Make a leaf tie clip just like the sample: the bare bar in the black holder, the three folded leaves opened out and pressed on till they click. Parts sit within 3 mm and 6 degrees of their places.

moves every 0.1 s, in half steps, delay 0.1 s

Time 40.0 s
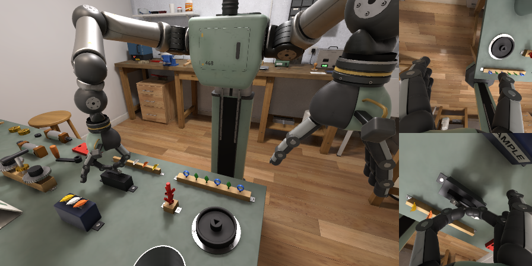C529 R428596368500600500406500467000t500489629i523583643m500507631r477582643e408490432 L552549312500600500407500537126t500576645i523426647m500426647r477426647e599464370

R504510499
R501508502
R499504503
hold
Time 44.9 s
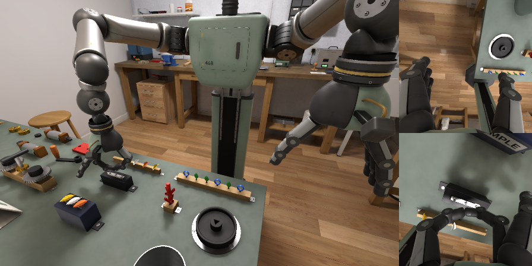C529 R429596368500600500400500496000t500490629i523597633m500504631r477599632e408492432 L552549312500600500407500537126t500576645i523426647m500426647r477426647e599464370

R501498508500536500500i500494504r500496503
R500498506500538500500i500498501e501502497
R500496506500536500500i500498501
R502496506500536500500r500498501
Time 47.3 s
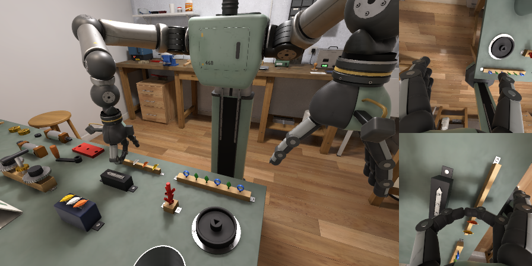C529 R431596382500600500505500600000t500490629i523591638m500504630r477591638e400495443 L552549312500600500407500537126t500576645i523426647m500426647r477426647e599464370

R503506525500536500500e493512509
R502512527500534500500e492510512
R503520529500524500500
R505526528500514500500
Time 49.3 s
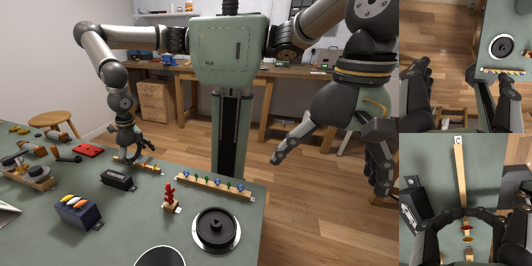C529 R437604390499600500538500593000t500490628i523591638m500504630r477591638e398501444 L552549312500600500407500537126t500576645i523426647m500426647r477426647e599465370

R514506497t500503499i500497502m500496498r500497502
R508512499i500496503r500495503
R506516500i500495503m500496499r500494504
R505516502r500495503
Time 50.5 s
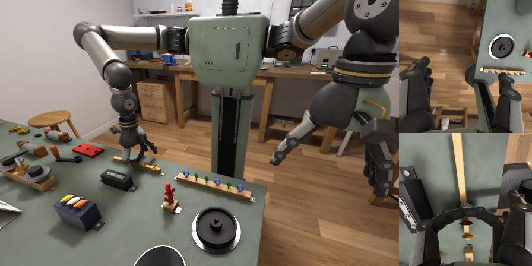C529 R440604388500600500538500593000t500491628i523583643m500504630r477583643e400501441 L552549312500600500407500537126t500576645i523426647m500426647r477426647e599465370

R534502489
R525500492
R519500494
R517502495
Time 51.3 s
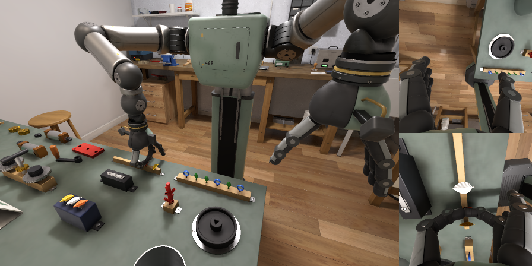C529 R449604385499600500538501593000t500491627i523583643m500504630r477583643e404502435 L552549312500600500407500537126t500576645i523426647m500426647r477426647e599465370

R500514504e506506493
Re501502497
R499506503
R499498503
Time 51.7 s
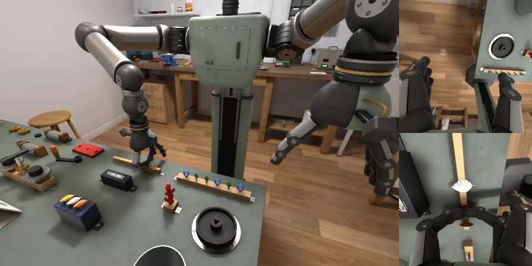C529 R450605385499600499537501593000t500491627i523582643m500504629r477583643e405502434 L552549312499600500407499537126t500576645i523426647m500426647r477426647e599465370

R501492502
R507488502
R524492495i500501500m500495498
R536500488m500495497
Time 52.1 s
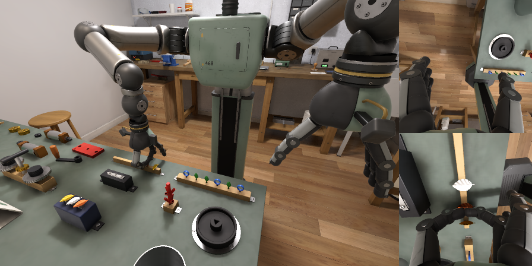C529 R450604384500600500538500593000t500491628i523582643m500504630r477583643e405501434 L552549312500600500407500537126t500576645i523426647m500426647r477426647e599465370

R534502489
R525500492
R517500495i500499500
R516502496
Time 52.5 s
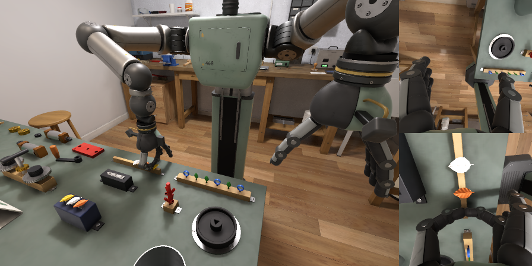C529 R457604382499600500538500593000t500491628i523583643m500504630r477583643e409502429 L552549312499600500407499537126t500576645i523426647m500426647r477426647e599465370

R512506497
R508512499
R506514500
R503516501
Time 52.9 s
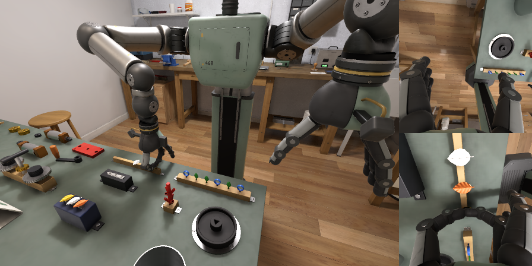C529 R459604381499600500538501593000t500491627i523582643m500504630r477583643e410502427 L552549312500600500407500537126t500576645i523426647m500426647r477426647e599465370

R499514503
hold
R500506504
R500498504
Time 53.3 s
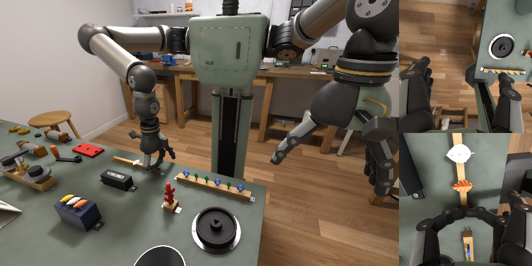C529 R459605381499600499538501593000t500491627i523582643m500504629r477583643e411503427 L552549312499600500407499537126t500576645i523426647m500426647r477426647e599465370

R503492501
R504488500
Rt500502500i500502499m500496499r500501499
R501494504t500502499i500503499m500496498r500503499
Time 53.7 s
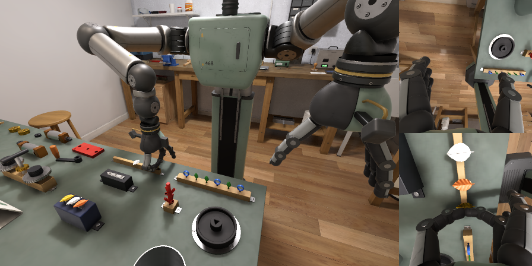C529 R460604380500600500538500593000t500491628i523582643m500504630r477583643e411502427 L552549312500600500407500537126t500576645i523426647m500426647r477426647e599465370

Rt500503499m500495498
Ri500501500m500494497r500501500
Ri500499501r500498501
Ri500498501r500499500
Rt500502499i500499500m500497498r500499500
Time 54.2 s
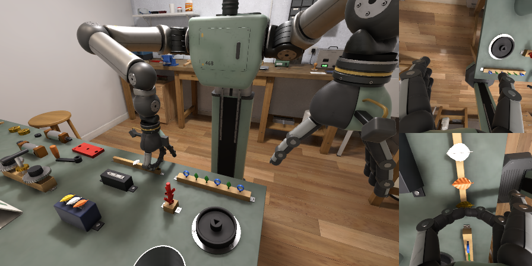C529 R460604381500600500537500593000t500491629i523584642m500504631r477584642e411502427 L552549312499600500407499537126t500576645i523426647m500426647r477426647e599465370

R499500503i500502498r500502499
Rt500501499i500505497r500504498
Ri500505497m500497498r500505497
Ri500504498
Rt500501499i500503498r500503498
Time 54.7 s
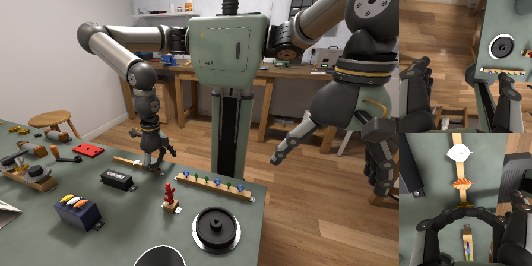C529 R460604381500600500537500593000t500490629i523587640m500504631r477587640e411502427 L552549312499600500407500537126t500576645i523426647m500426647r477426647e599465370

R499498503500496500500t500500499i500503498m500499498r500503498
R499498503500490500500t500494500i500507495m500507500r500507495
R499496503500480500500t500489501i500510493m500514500r500511492e505490496
R499496503500472500500t500488501i500511492m500515500r500510492
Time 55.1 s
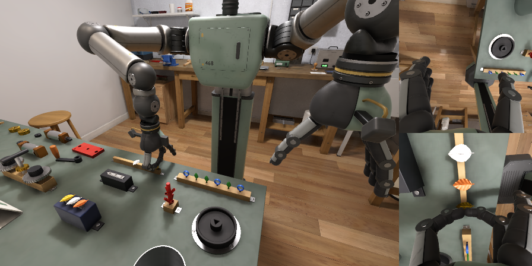C529 R460604381500600500534500594000t500489628i523591637m500506630r477591638e411502427 L552549312499600500407499537126t500576645i523426647m500426647r477426647e599465370

R499496503500468500500m500511500r500507494
R498498505500468500500r500504497
R499498503500466500500i500501499
R499498503500466500500t500500499m500500501
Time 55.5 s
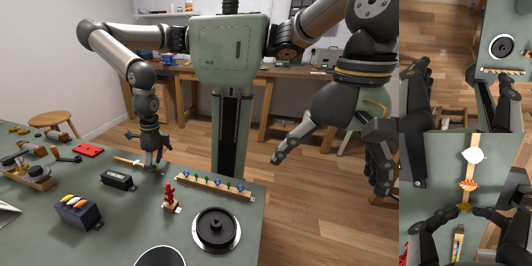C529 R459603381500600500512500599024t500478629i523602629m500520630r477602629e411500427 L552549312500600500407500537126t500576645i523426647m500426647r477426647e599464370

R497496503500468500500t500501500m500499500
R497496503500468500500t500501500
R498496505500466500500i500502498
R500496504500466500500
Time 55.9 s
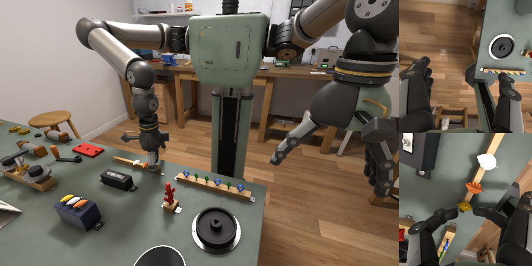C529 R459603381500600500487500599024t500478629i523601631m500520631r477603629e411498427 L552549312500600500407500537126t500576645i523426647m500426647r477426647e599464370

R499498503500472500500
R499498503500478500500
R499498503500486500500
R499498503498490501500
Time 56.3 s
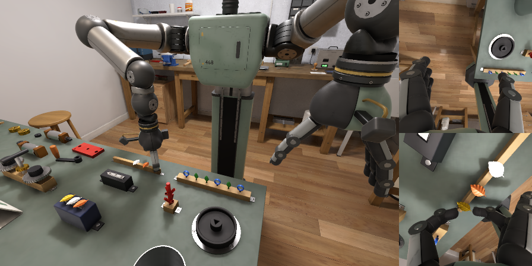C529 R458602382500600501466499594024t500478629i523601631m500520631r477603629e411497427 L552549312499600500407500537126t500576645i523426647m500426647r477426647e599464370

hold
R499498503500498500500
hold
hold
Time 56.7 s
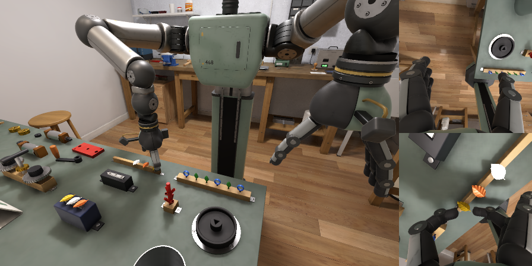C529 R458602382500600500461500592024t500478629i523601631m500520631r477603629e411497427 L552549312500600500407500537126t500576645i523426647m500426647r477426647e599464370

hold
R501498502
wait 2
R500506500
R500514500
R501512502
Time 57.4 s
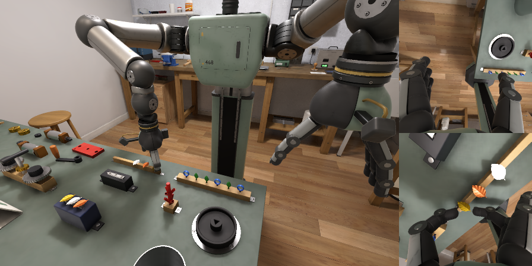C529 R458603381500600500461500592024t500478629i523601631m500520631r477603629e411497427 L552549312499600500407500537126t500576645i523426647m500426647r477426647e599464370

R501508504
Re505498496
R501502502
hold
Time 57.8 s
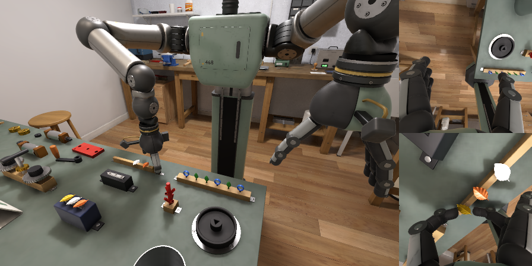C529 R458605382500600500461500592024t500478629i523601631m500520631r477603629e412498427 L552549312500600500407500537126t500576645i523426647m500426647r477426647e599464370

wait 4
R499498503t500503500i500502498m500497500
Rt500505500m500495500
Rm500495500
R500498504t500504500i500502498m500495500
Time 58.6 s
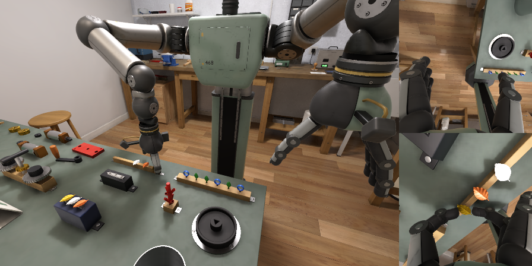C529 R458605381500600500461500592020t500480629i523601631m500518631r477603629e412498427 L552549312499600500407499537126t500576645i523426647m500426647r477426647e599464370

Rt500503500
Rt500499499m500498499
Rt500501498i500499501m500496497r500497503
Ri500496503r500493506
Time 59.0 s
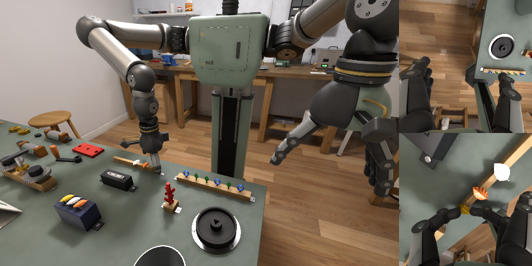C529 R458605382500600500461500592015t500482629i523600631m500515631r477603629e412498427 L552549312499600500407499537126t500576645i523426647m500426647r477426647e599464370

Rt500503498i500494504m500495498r500492506
Ri500494504m500496499r500493506
Rt500503499i500493505r500494505
Ri500493504r500493504
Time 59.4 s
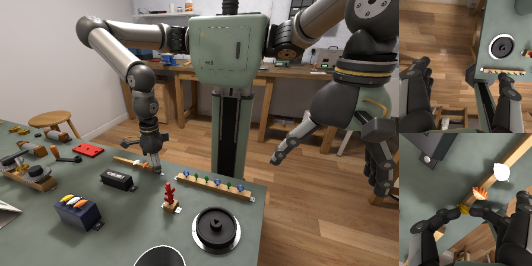C529 R458605382500600500461500592014t500482628i523594636m500514630r477595636e411498427 L552549312500600500407499537126t500576645i523426647m500426647r477426647e599464370

Ri500493504r500497502
Ri500494504
Ri500495503
hold
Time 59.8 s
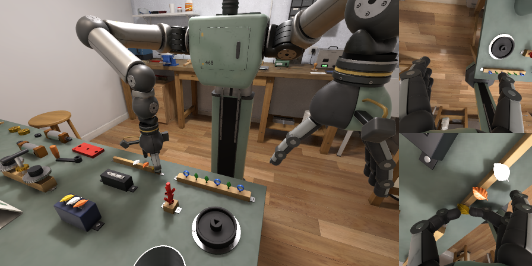C529 R458605382500600500461500592014t500482629i523586641m500514630r477587641e411498427 L552549312499600500407499537126t500576645i523426647m500426647r477426647e599464370

hold
R501496502
R498492501
R496486500
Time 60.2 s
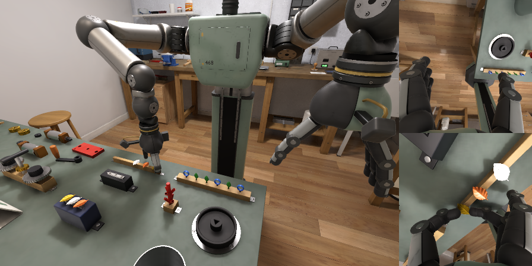C529 R458605382500600500461500592014t500482629i523583643m500514630r477587641e411498427 L552549312500600500407500537126t500576645i523426647m500426647r477426647e599464370

R491482499
R481476497
R468472491
R446472483499508498500
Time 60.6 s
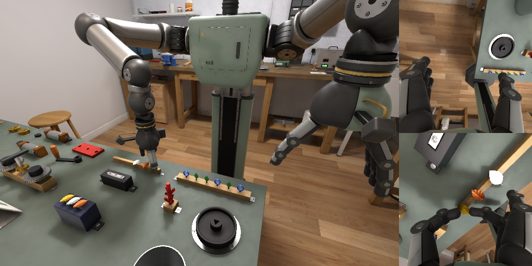C529 R455601380500600500461500592013t500482629i523583643m500514630r477587641e410496428 L552549312499600500407499537126t500576645i523426647m500426647r477426647e599464370

R426472476499518498500
R414482474500528500500
R412492473500534500500
R417498475500532500500
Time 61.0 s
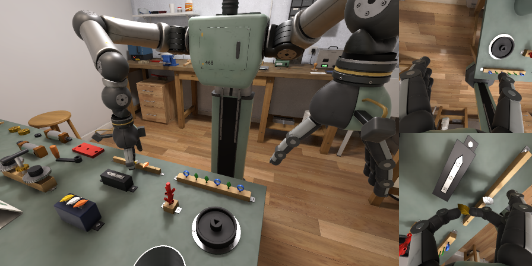C529 R439596375500600500476500597013t500482629i523583643m500514630r477587641e406494434 L552549312499600500407500537126t500576645i523426647m500426647r477426647e599464370

R429498479500528500500
R449500486499522503500
R471500492499514503500
R486502497500506500500
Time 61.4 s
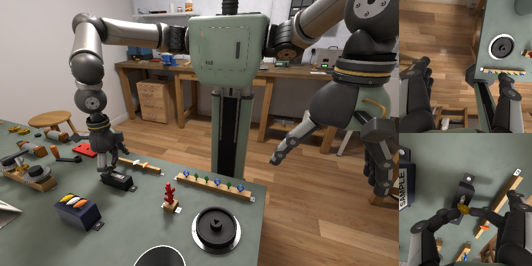C529 R426597370500600500495500600013t500482629i523583643m500514630r477587641e404495436 L552549312500600500407500537126t500576645i523426647m500426647r477426647e599464370

R493504498500502500500
R498504501
R501502502
hold
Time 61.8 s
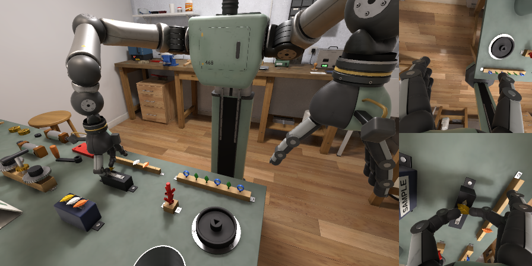C529 R424597370500600500497500600013t500482629i523583643m500514630r477587641e404496435 L552549312500600500407500537126t500576645i523426647m500426647r477426647e599464370

hold
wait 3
R501500502
R503502501500498500500
R503504503
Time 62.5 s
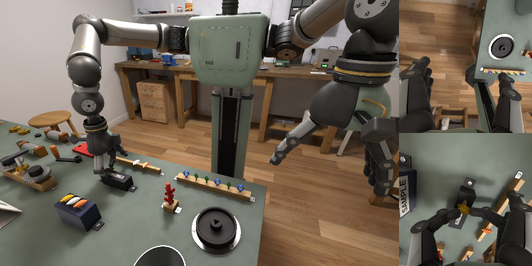C529 R424598370500600500497500600013t500482629i523583643m500514630r477587641e404496435 L552549312500600500407500537126t500576645i523426647m500426647r477426647e599464370

hold
R501502502
R501502502
R501502502
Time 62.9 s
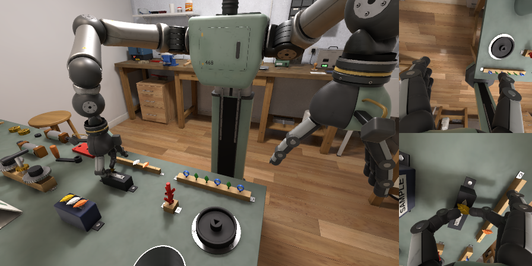C529 R425599370500600500496500600013t500482629i523583643m500514630r477587641e405496435 L552549312500600500407500537126t500576645i523426647m500426647r477426647e599464370

R499504503
R499504503
R501506502
R501508502
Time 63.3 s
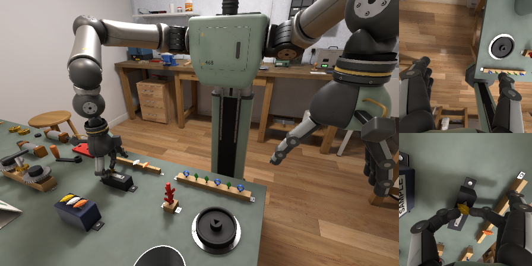C529 R424599370500600500496500600013t500482628i523583643m500514630r477587641e405497435 L552549312499600500407500537126t500576645i523426647m500426647r477426647e599464370

R501510502
R499510503
hold
hold
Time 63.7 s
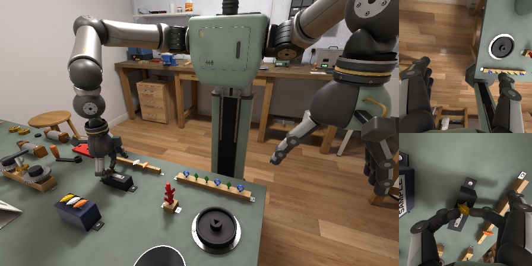C529 R424600370500600500496500600014t500482628i523583643m500514629r477587641e405497435 L552549312499600500407499537126t500576645i523426647m500426647r477426647e599464370

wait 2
R500504504t500501499m500498500r500502499
R500500504t500500501m500499500r500501500
Rt500499500m500501500
hold
Rt500498500m500502500
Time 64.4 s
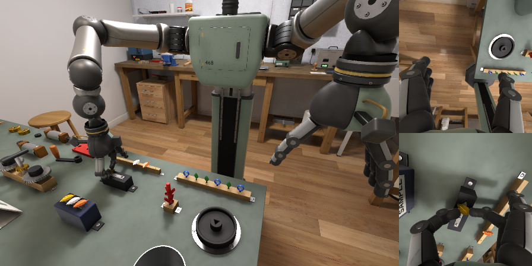C529 R424600370500600500496500600014t500482628i523583643m500514629r477587641e405497435 L552549312500600500407500537126t500576645i523426647m500426647r477426647e599464370

Rt500498500i500501499m500503500r500502499
R501498502t500496500m500504500
Rt500496500
Ri500504498r500503498
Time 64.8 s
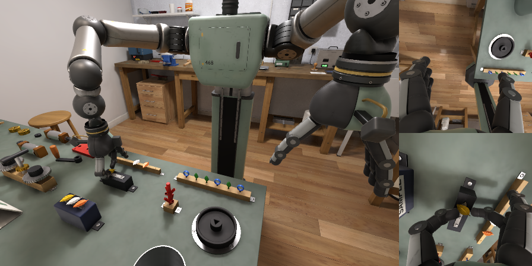C529 R424600370500600500496500600020t500479628i523583642m500517629r477588641e405497435 L552549312500600500407500537126t500576645i523426647m500426647r477426647e599464370

Rt500499501i500510494m500502501r500508494
Rt500500501i500512493r500511492
Ri500511492r500510492
Ri500510493m500501501r500507494
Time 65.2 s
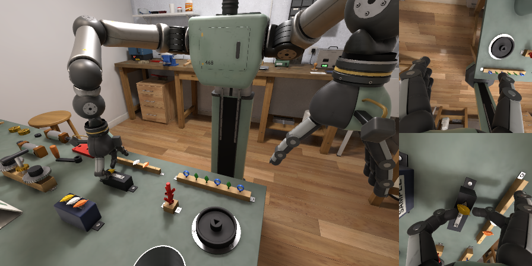C529 R424600370500600500496500600024t500478628i523594636m500519630r477596635e405497435 L552549312500600500407500537126t500576645i523426647m500426647r477426647e599464370

R501494502i500507494r500505496
R501490504i500505496e505492496
R502486506e504488499
R509486512
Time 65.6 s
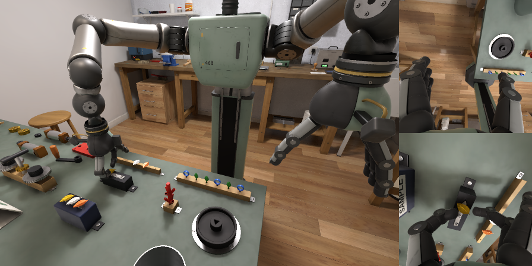C529 R424599370500600500496500600024t500478629i523602630m500520630r477602630e405496435 L552549312500600500407500537126t500576645i523426647m500426647r477426647e599464370

R514490520
R523494532500496500500
R534498547500488500500
R537502550500480500500
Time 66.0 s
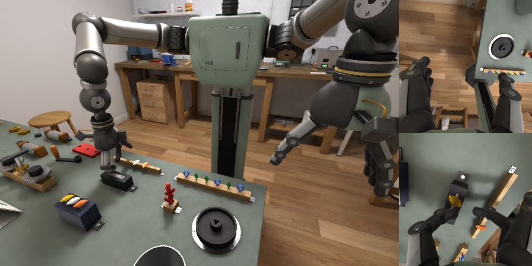C529 R428597375500600500494500600024t500478629i523603629m500520630r477603629e403495437 L552549312500600500407500537126t500576645i523426647m500426647r477426647e599464370

R533506545500474500500
R528508538500470500500
R527510536500470500500
R524510533500474500500
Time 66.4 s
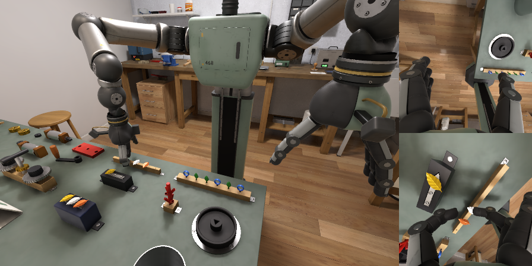C529 R435598384500600500474500597024t500478629i523603629m500520630r477603629e401494441 L552549312500600500407500537126t500576645i523426647m500426647r477426647e599464370

R519508527500480500500
R512508519500486500500
R506510510
R502510506
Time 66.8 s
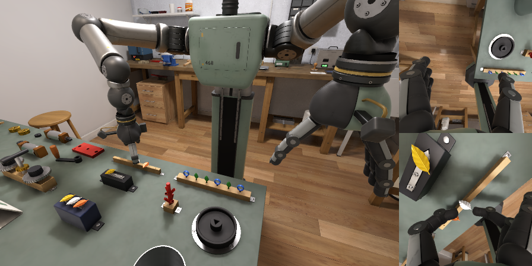C529 R439601389500600500461500592024t500478629i523603629m500520630r477603629e400495443 L552549312500600500407500537126t500576645i523426647m500426647r477426647e599464370

R501508502
R501504502
hold
hold
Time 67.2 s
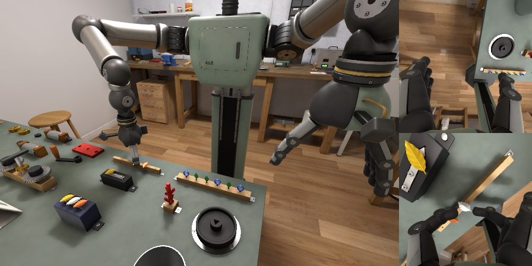C529 R439602389500600500461500592024t500478629i523603629m500520630r477603629e400496442 L552549312500600500407500537126t500576645i523426647m500426647r477426647e599464370

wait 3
R501506502500498500500
R501514504
R501514504
R501506502
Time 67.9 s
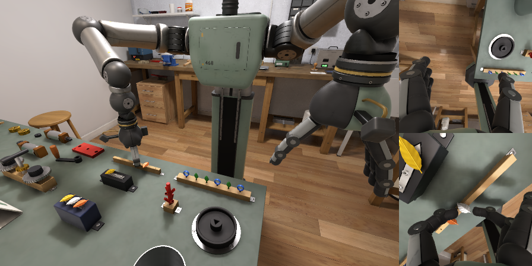C529 R439604390500600500460500592024t500478629i523603629m500520630r477603629e400497442 L552549312500600500407500537126t500576645i523426647m500426647r477426647e599464370

R500502500
hold
R501500502
hold
hold
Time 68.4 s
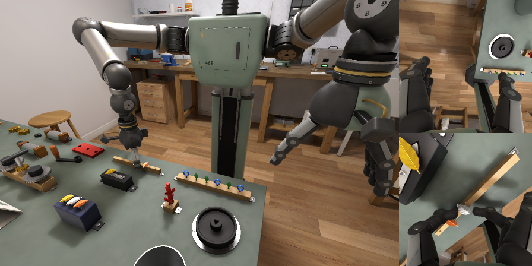C529 R439605389500600500460500592024t500478629i523603629m500520630r477603629e400498442 L552549312500600500407500537126t500576645i523426647m500426647r477426647e599464370

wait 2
Rt500504500m500497500
Rt500505500m500495500
R498498501
Rt500504500m500495500
hold
